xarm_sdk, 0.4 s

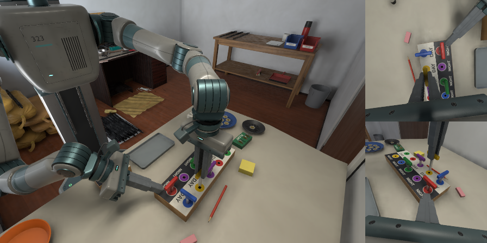R 674 6 832, 47 62 -63, 80 -60 0, 0. L 760 112 898, 0 0 -100, -99 -13 0, 11. Camera 964 -175 1343, -57 57 -59, 70 71 1
right.set_servo_cartesian([674.4, 5.9, 831.8, 179.7, -51.0, 53.0])
right.set_gripper_position(0)
left.set_servo_cartesian([759.9, 111.6, 898.3, 179.9, -0.1, -82.6])
left.set_gripper_position(72)

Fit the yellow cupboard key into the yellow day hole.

right.set_servo_cartesian([673.6, 5.5, 824.9, 179.9, -50.1, 52.9])
right.set_gripper_position(1)
left.set_servo_cartesian([761.4, 112.2, 893.6, 180.0, -0.2, -82.6])
left.set_gripper_position(0)
